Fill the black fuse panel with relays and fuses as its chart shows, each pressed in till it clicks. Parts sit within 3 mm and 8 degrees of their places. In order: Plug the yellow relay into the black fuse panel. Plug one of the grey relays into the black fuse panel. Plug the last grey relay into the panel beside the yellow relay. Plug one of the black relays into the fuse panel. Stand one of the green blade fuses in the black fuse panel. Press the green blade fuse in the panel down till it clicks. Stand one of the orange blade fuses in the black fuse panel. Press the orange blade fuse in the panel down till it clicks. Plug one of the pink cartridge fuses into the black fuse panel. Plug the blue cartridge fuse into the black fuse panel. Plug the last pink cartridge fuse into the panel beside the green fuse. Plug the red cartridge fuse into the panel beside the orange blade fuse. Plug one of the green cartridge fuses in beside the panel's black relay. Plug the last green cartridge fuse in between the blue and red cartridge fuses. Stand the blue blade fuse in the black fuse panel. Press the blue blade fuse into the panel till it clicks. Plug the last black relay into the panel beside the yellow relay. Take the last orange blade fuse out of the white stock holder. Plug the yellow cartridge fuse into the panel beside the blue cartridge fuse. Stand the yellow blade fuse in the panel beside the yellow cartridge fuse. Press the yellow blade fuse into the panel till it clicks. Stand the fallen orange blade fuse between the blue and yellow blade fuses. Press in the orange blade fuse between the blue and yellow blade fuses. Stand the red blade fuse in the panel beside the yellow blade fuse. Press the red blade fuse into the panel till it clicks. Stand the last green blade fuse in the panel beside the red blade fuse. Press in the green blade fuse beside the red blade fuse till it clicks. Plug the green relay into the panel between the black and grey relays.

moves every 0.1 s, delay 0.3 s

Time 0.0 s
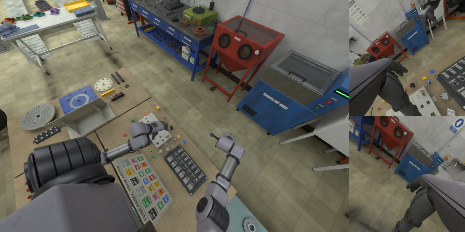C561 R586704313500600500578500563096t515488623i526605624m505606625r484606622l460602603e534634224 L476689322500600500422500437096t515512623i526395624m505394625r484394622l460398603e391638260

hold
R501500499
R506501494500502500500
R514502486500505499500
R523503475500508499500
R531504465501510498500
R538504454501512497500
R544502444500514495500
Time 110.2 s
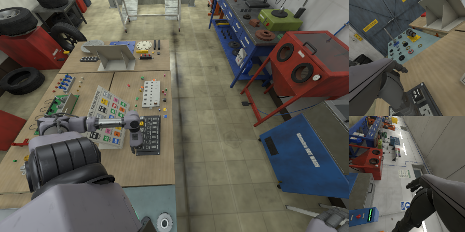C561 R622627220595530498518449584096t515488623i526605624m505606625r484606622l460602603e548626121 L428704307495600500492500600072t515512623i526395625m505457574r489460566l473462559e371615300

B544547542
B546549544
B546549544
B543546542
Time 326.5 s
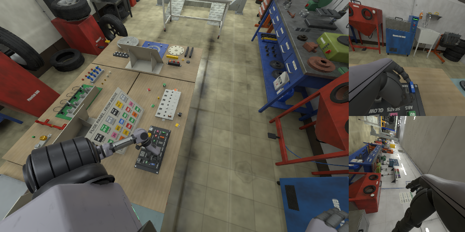C561 R625623217595530497519449584096t515488623i526605624m505606625r484606622l460602603e550622118 L462712278485572432401488509014t514473624i522435625m505455562r488457556l472459551e391639270

L502501502500502498500
hold
L500503500t501488497
L499504500
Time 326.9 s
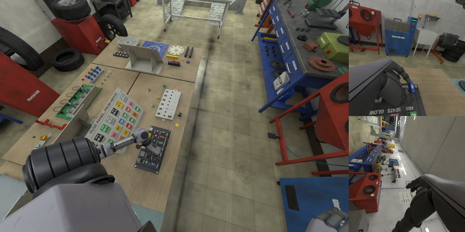C561 R625623217595530497519448584096t515488623i526605624m505606625r484606622l460602603e550622118 L463712279485571431401490511014t514473624i522435625m505455562r488457556l472459551e391639270

L499505499
L499505499
L500505499
Lt502486497i499514496
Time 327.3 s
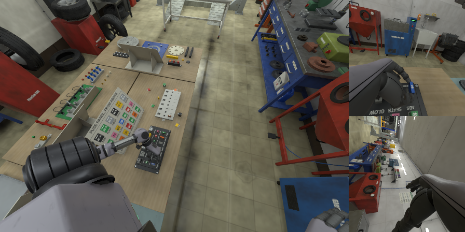C561 R625623217595530497519448584096t515488623i526605624m505606625r484606622l460602603e550622118 L463714279485571432401491512013t513473624i522435625m505455562r488457556l472459551e392640270

L499503498t502483496i499516495
Lt502481494i499518493
Lt502478493i498520492
Lt503476492i498522491
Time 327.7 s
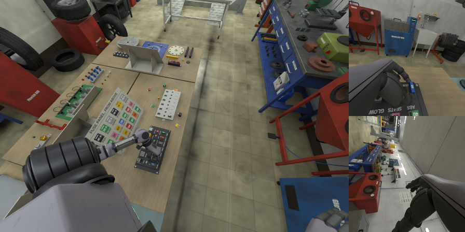C561 R625624217595530497519448584096t515488623i526605624m505606625r484606622l460602603e550622118 L463715279485571432401491512013t514473624i522436625m505455562r488457556l472459551e393640270

Lt504473491i498524490
L499502500t505472490i498525489
L499503500
L499504500
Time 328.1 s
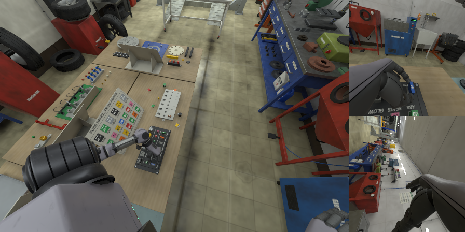C561 R625624217595530497519448584096t515488623i526605624m505606625r484606622l460602603e550622118 L463715279485571432401491512013t512473624i522436625m505455562r488457556l472459551e393640269

L499505499
L499505498
L499505498t504479494i499520493
Lt501493498i500507498
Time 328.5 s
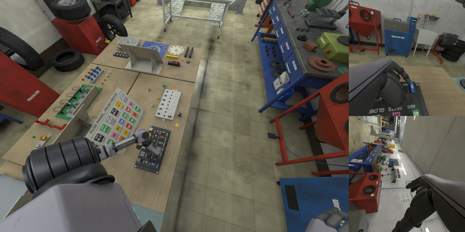C561 R625624217595530497519448584096t515488623i526605624m505606625r484606622l460602603e550622118 L463715279485571432401491512012t512472624i522436625m505455562r488457556l472459551e393640270

L499503499t499500500i500499500
L499502499t499500500
Lt499500500
L500499500t500501500i500500499
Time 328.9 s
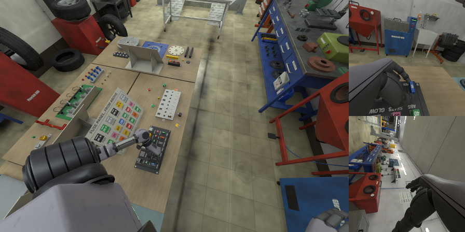C561 R625624217595530497519448584096t515488623i526605624m505606625r484606622l460602603e550622118 L463716279485571432401491512014t513473624i522435625m505455562r488457556l472459551e394641270

L500497500501500500500t500503500i500498500
L500492500507500499500t501505500i500495500m500501503r500501503l500501502
L500486499513500497500t502504500m500501506r500502506l501502505
L500482497517500496500t502502500i500498500r500503507l501502506
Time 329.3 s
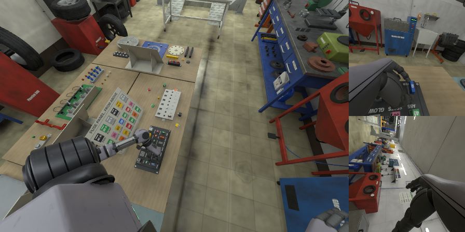C561 R625623217595530497519448584096t515488623i526605624m505606625r484606622l460602603e550622118 L463716279485572432401490512016t512475624i522433625m505455562r488457556l472459551e394641270

L501483496517500496500t502500500m500500506r500501505l500502505
L504488495517500496500m500500506r500500504l500501503
L507495495517500496500m500501505l500500502
L509498495517500496500r500500502l500500501
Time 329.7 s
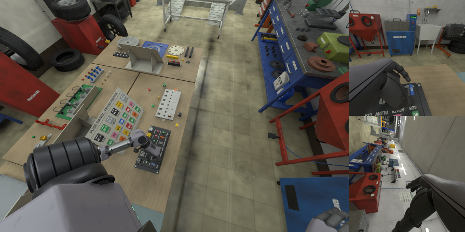C561 R625623217595530498519448584096t515488623i526605624m505606625r484606622l460602603e550622118 L463710279488584447401492510022t514479624i523429625m505456568r489460562l473462557e387636266

L509499494517500496500l500500501
L509499494518500496500m500500501
L508499494518500496500
L504501495517500496500
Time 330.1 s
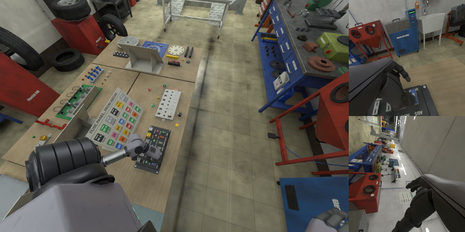C561 R625623217595530497519448584096t515488623i526605624m505606625r484606622l460602603e550622118 L466708278493595468400496509021t515479624i523429625m505457574r489460566l473462559e385635253

L501502497517500497500
L499504498511500498500
L500504499
L500504500
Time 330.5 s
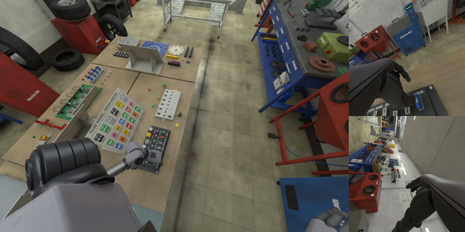C561 R625623217595530497519448584096t515488623i526605624m505606625r484606622l460602603e550622118 L468709277499600493400499508021t515479624i523429625m505457574r489460566l473462560e390634234

L500503499
L500503499
L499503499
hold
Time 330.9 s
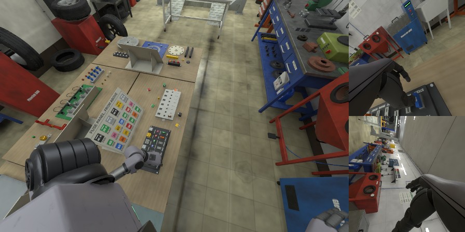C561 R625623217595530497519448584096t515488623i526605624m505606625r484606622l460602603e550622118 L469710277500600500400500508021t515479624i523429625m505457574r489460566l473462560e392633227

hold
hold
L500504500
L500505500t500500501
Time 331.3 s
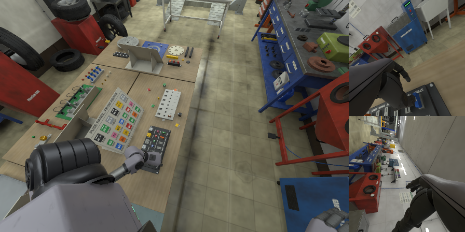C561 R625624217595530497519448584096t515488623i526605624m505606625r484606622l460602603e550622118 L468710276500600500400500508021t515478624i523429625m505457574r489460566l473462560e393633227

L500506499
L499507498t501499501
hold
L499507498
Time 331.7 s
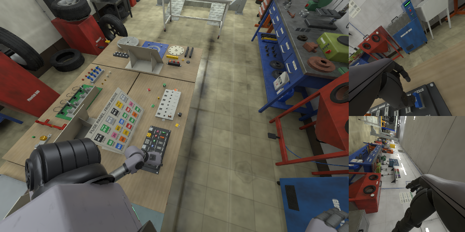C561 R625624217595530497519448584096t515488623i526605624m505606625r484606622l460602603e550622118 L469710277500600500400500508021t515479624i523429625m505457574r489460566l473462560e393633227

Lt501497500
L500507498
hold
L499506498
